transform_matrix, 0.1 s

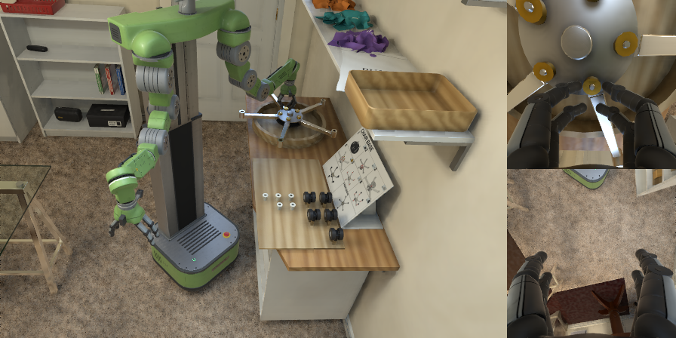R 325 -510 976, 0 0 -100, 86 52 0, 126, tips 18 -74 147, 18 74 147, -18 74 147, -18 -74 147. L 39 705 873, 0 0 -100, -71 -70 0, 28, tips 19 23 146, 18 -22 146, -18 -14 143, -18 15 143. Base. Camera 1109 -856 1978, -48 59 -65, 73 68 7
right matrix: -0.517 0.856 -0.001 0.325 0.856 0.517 -0.001 -0.510 0.000 -0.001 -1.000 0.976; gripper: 0.126; thumb: 0.018 -0.074 0.147; index: 0.018 0.074 0.147; middle: -0.018 0.074 0.147; ring: -0.018 -0.074 0.147
left matrix: 0.702 -0.712 0.000 0.039 -0.712 -0.702 0.005 0.705 -0.004 -0.003 -1.000 0.873; gripper: 0.028; thumb: 0.019 0.023 0.146; index: 0.018 -0.022 0.146; middle: -0.018 -0.014 0.143; ring: -0.018 0.015 0.143
base: 0.000 0.000 0.000

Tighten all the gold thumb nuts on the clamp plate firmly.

right matrix: -0.517 0.856 -0.002 0.325 0.856 0.517 0.000 -0.510 0.002 -0.002 -1.000 0.976
left matrix: 0.702 -0.712 -0.001 0.040 -0.712 -0.702 0.006 0.705 -0.005 -0.003 -1.000 0.873; gripper: 0.035; thumb: 0.019 0.026 0.146; index: 0.018 -0.025 0.146; middle: -0.018 -0.023 0.146; ring: -0.018 0.023 0.146
